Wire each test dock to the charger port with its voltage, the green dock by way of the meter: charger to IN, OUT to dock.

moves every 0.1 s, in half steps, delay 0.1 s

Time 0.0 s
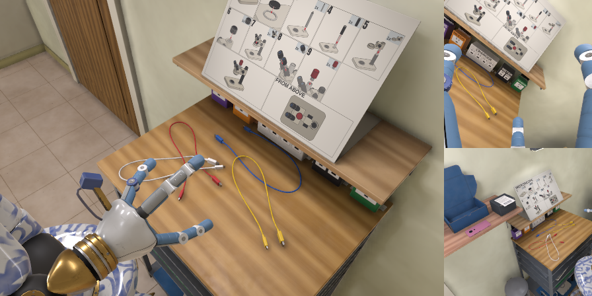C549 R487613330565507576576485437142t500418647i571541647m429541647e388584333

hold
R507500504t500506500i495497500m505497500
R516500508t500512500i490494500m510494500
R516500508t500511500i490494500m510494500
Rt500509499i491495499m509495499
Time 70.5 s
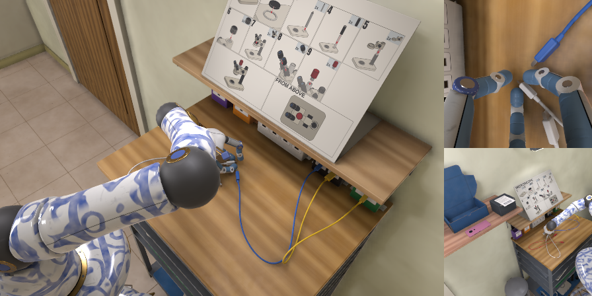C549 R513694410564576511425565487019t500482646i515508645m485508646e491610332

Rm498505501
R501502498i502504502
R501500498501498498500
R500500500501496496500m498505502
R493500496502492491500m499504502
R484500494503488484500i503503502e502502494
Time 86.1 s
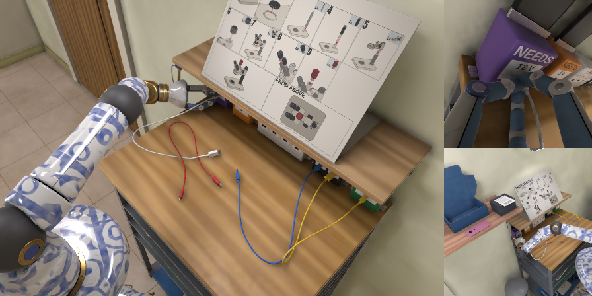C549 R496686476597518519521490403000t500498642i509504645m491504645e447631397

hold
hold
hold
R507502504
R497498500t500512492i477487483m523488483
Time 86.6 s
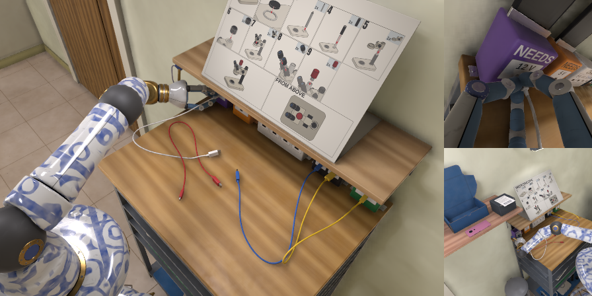C549 R495686476597518519521490403000t500498642i509504645m491504645e447631397

R497498500498500506500t500504497i491495495m509496495
R499498502495500506500t500500499i500501500m500501500
R500498503494500508500t500500499i501501500m500501500
R502500504494500508500t500499500i502500500m500501499
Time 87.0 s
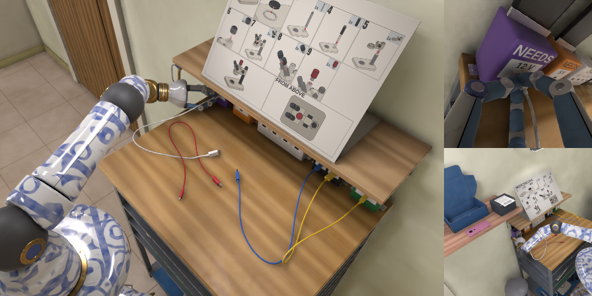C549 R495686476596521518521488403002t500496643i509506646m489505647e447629397

R502500504495500506500t500498500i502500500m500500499
R499498504496500505500t500493501i505502500m497502499
R496498502t500489502i507503500m495504499
R492498501t500489503i505503500m495504500
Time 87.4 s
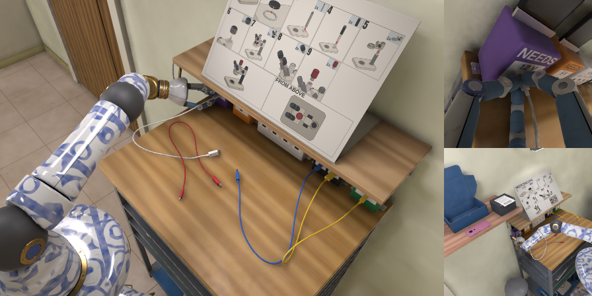C549 R495686477595526517521486403010t500492643i513507646m487507646e447628397

R484498500m497502501
R476494498t500496502i500501501m499501501
R460482495
R441474493
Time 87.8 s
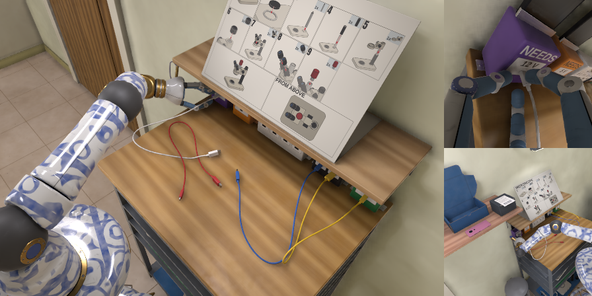C549 R491685476595526517521486403022t500482646i517510646m483510646e446626397

R426480489t500499500
R422486485501498498500
R444482483514494496500
R471472481526490493500e513470487
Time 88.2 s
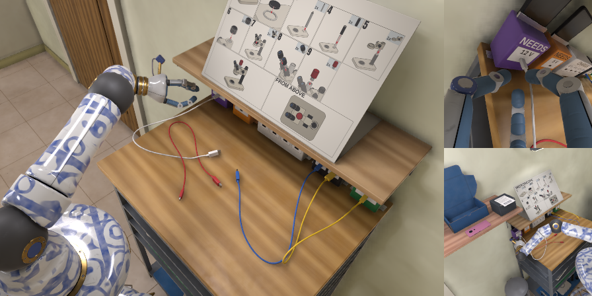C549 R476681474595525519523488403022t500481646i516510647m483510647e442621398

R488468480534490494500e524468481
R491468477535490498500
R490470471537494502500
R492472465536498506500
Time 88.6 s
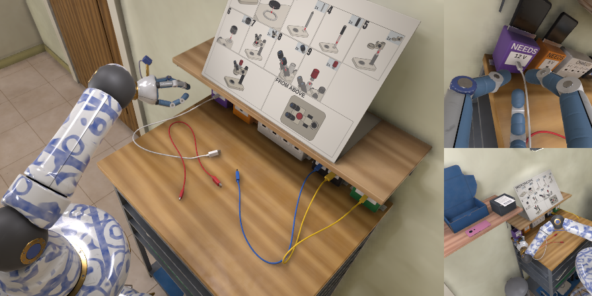C549 R472675469593517532530510405022t500481646i516510647m483510647e447614393

R496474463534502510500
R499476460533508514500
R502480460529512519500
R505484463526516519500e514476480
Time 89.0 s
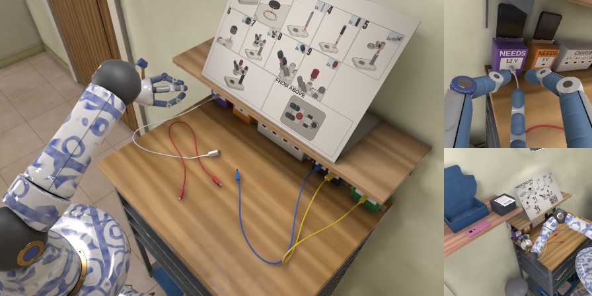C549 R471669461593517534526536411022t500481646i516510647m483510647e452608388

R508488462525520520500e503472484
R508490462522522521500e496466483
R511490462519524521500e496466483
R513492462519526521500e505474481
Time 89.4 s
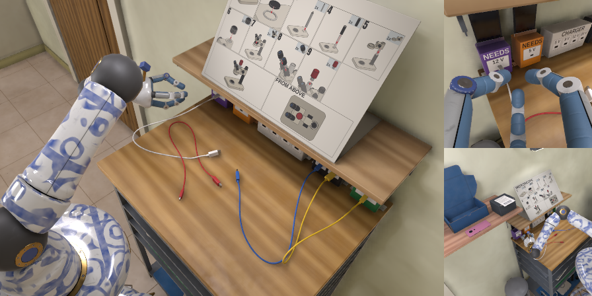C549 R473667453593526525507554416022t500481646i516510647m483510647e452601385

R515494460520526519500
R516496462520526519500e511482480
R517498460519528518500e504474480
R517500460519528518500e508478478
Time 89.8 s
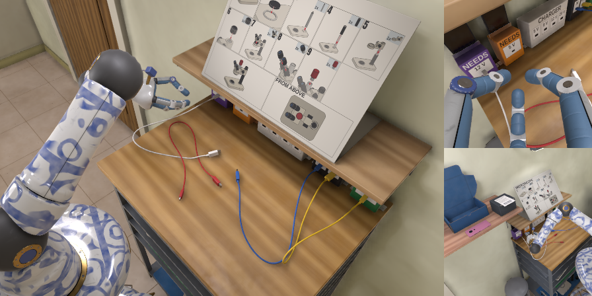C549 R476667444592536512484566426022t500481646i516510647m483510647e454596380

R519500458519528518500
R520504457520526517500t500497500i503501500m498501500
R523506454520528514500t500491500i508504500m493504500
R524510452520528514500t500489500i510505500m491505500
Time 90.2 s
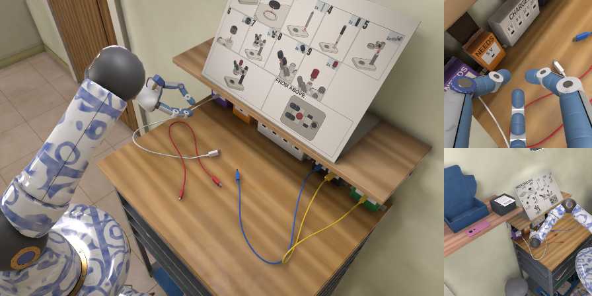C549 R480668435588547501462572442025t500479646i518510647m482510646e458593374

R524514449521528515500i507504500
R522516448523526513500
R522520448524526512500t500499500
R522524448525528510500
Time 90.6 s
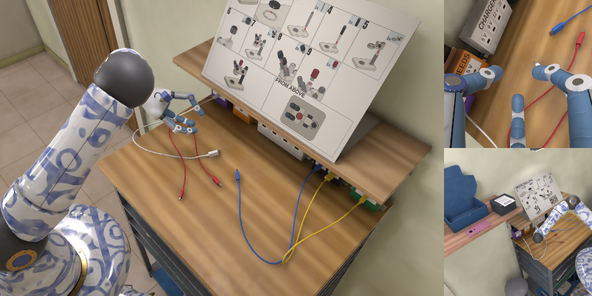C549 R485671424583556492446575463044t500470646i526515647m474515647e464591367

R521528450526526509500e532502464
R518532453526526509500
R514536457526524509500
R511536465526522506500
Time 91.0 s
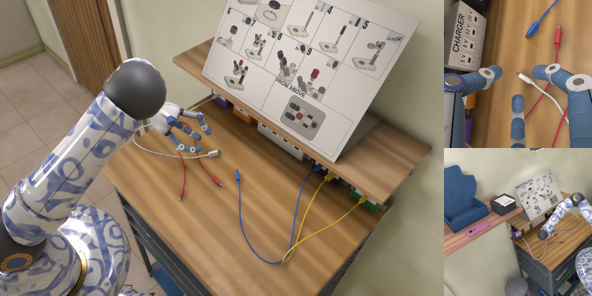C549 R489678413577563489436576490044t500469646i526515647m474515647e470591359

R506528477523518503500
R503520490516514503500
R500510497509508502500
R500504500
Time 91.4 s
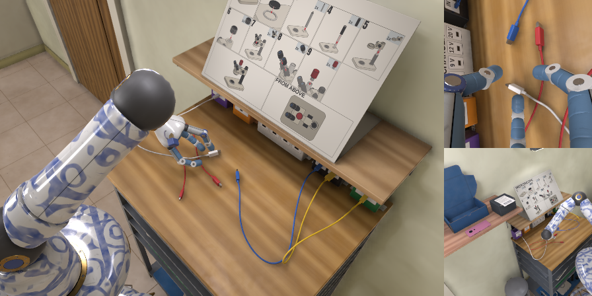C549 R490684409574567490434574509044t500469646i526515647m474515647e473593357

hold
hold
R505504509500494500500t500505500i495497500m505497500
R512510520500486500500t500511500i490494500m510494500
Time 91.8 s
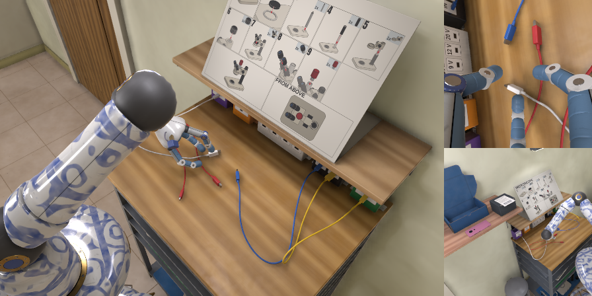C549 R491684410574567491434574509042t500471646i525514647m475514647e473593357

R517514527500476500500t500506500i495498500m505497500
R518518528500470500500t500507498i490494496m509495496
R515518523500468500500t500502500i497498500m502499500
R513518516500468500500t500503499i495497498m504498498e514508480
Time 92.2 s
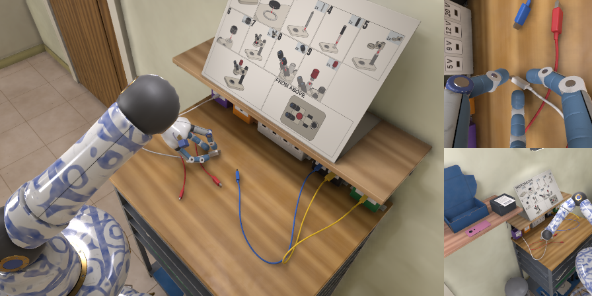C549 R494688416574567505433574495022t500480646i515509645m484509645e474594356

R508520509500478500500t500511496i487492493m513492494
R505522504500490500500t500500501i500500501m499501501
R502518504t500504499i494497498m505497498
R502514501t500496502i508505504m494504504
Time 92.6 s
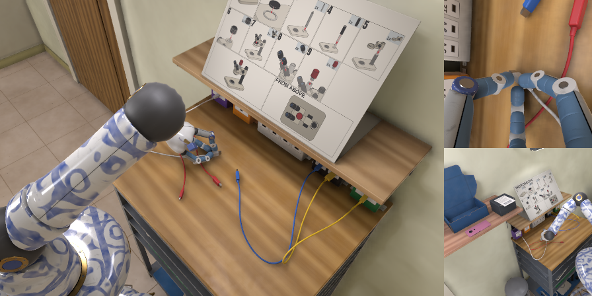C549 R495692417573567512434574488011t500484645i510504643m488506644e477597355

Ri508507504m495504503
Rt500497502i509509505m494505504
Ri503503501m498502501
Rt500501501i498500501m501500501
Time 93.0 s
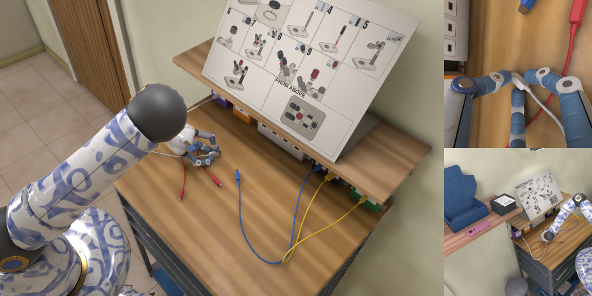C549 R496693417573567512434574488021t500482647i517509647m484509647e477597355

R498502499t500505500i495498500m504498500
Rt500505500m505498500
Rt500506500i495498500m505498500
Rt500505500i495498500m505498500
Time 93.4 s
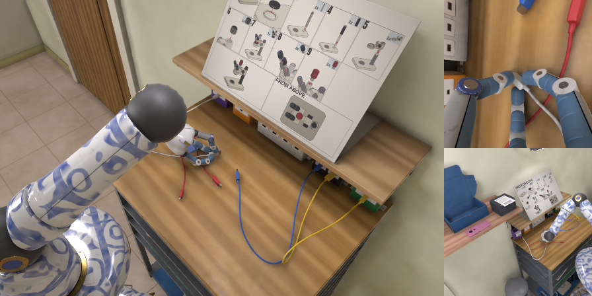C549 R495693417573567512434574488011t500487647i512507647m488507647e477597355

R500500500t500501500i495497500m501500500
Rt500509495i488494493m512493493
Rt500518489i478488483m523487483
Rt500519488i477487482m524487482
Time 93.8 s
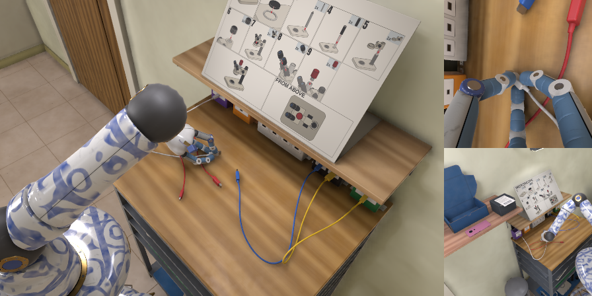C549 R495693417573567512434574488006t500490646i509504646m489505646e477597355

Rt500516490i480490485m522489484
R498502499m523489485
Rt500516491i479490485m523489484
R498502499t500517490i477489483m525488482
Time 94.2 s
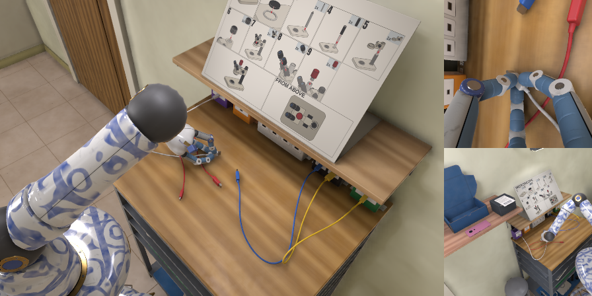C549 R495693417573567512434574488004t500490645i509504646m490504646e477597355

R497502500t500519488i475487480m527487479
R497504500t500522486i472486477m530485476
hold
Rm530486476
hold
R498502499
R498498499
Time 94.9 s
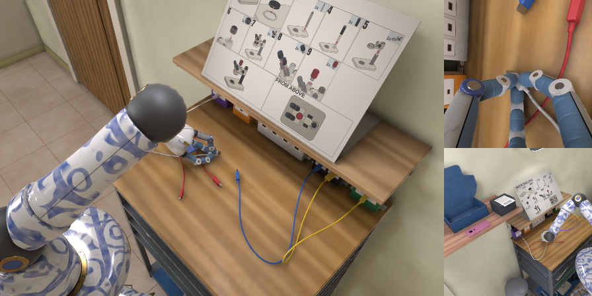C549 R495693417574566512435575488004t500491645i509504645m490504646e477598356

R497490500
R496478499
R496470499
R496478499
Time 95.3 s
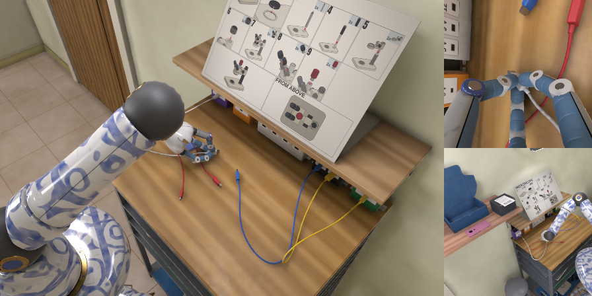C549 R494690417573567512434574488003t500492645i509504645m490505646e475594354

Rt500520487
R500498500
hold
hold
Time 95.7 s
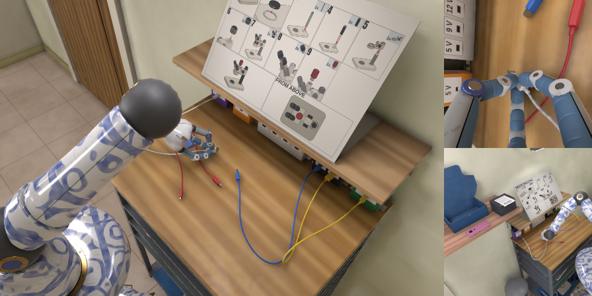C549 R494688417573567512434574488003t500492645i509504645m490505646e475594354

hold
R500490500493496496500i471487477m531486476
R502478501482492493500
R506470502475488490500
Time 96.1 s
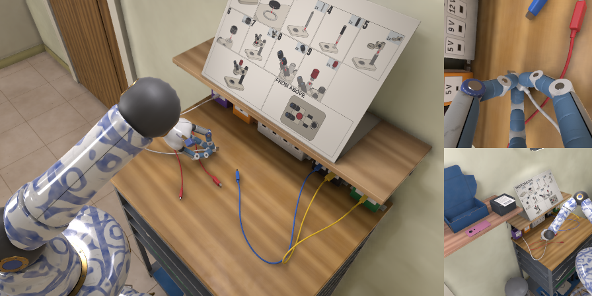C549 R494686417574566510436575482003t500492645i509505645m490505646e474592354

R510468503469486487500
R512468505467484486500
R513470503467484486500e487494513
R516474500469484485500
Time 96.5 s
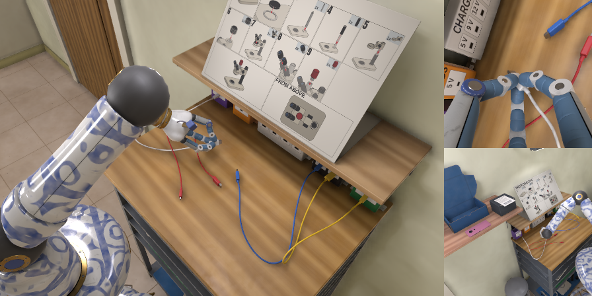C549 R497679418580560504447574458003t500492645i509505645m490505646e470589357

R517478498469486485500t499519488m531486475
R517480498469484485500
R518484497469484485500
R519486495469484485500
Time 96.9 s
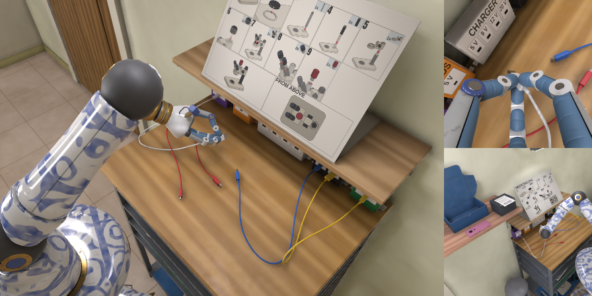C549 R501675417586552501461566436003t500492645i509505645m490505646e467588360

R519488495469484485500
R519490492470482483500
R520492491470482483500
R522494492471482484500
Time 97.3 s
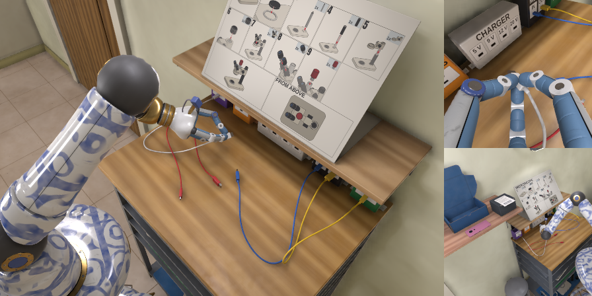C549 R505672416591541501477553419003t500492645i509505645m490505646e465588362

R522496492471482484500t499519488i470487476m532486474
R523498491470482483500
R523500491470484483500e506510505
R523504491471484481500
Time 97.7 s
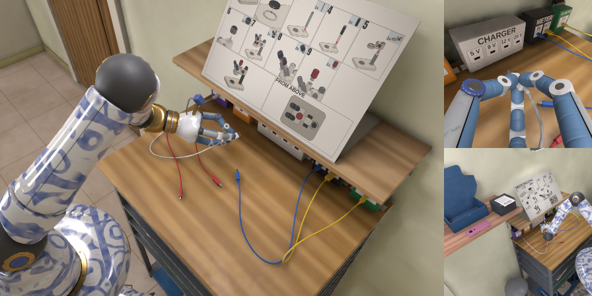C549 R510672414595530505494536407003t500492645i509505645m490505646e465589363

R527506489471482481500
R529506490471482481500t499518489
R533510488471484481500
R539516491471484481500
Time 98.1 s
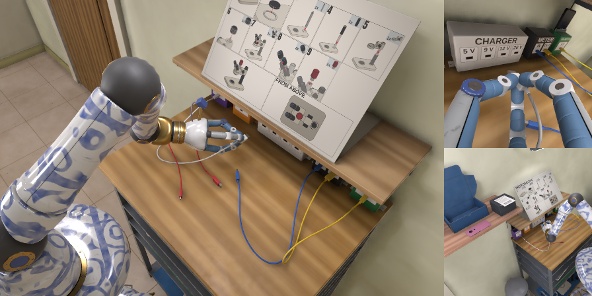C549 R517673412597519512509515401003t500492645i509505645m490505646e466591365

R548520495471486481500
R565532507473494486500
R578542518478500489500
R575542525485504496500t500521486i472484477m529484477
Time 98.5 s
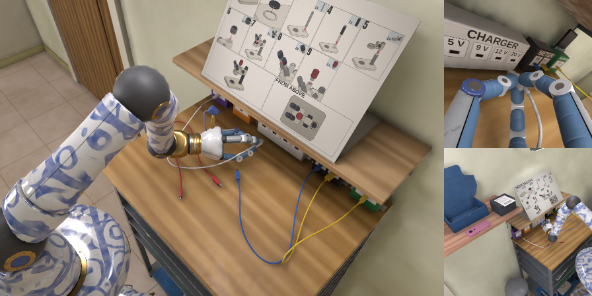C549 R530679414598511514515493401003t500492645i509505645m490505646e470600368

R561534527493506499500
R542526522496506502500
R525518513
R512506505
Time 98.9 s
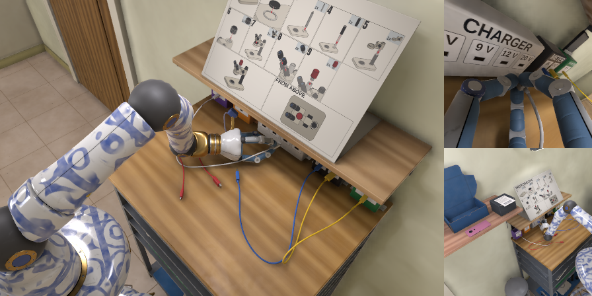C549 R540685418599511510511489401003t500492645i509504645m490504646e472608371

R504500501502500501500
hold
hold
R504498508500500503500
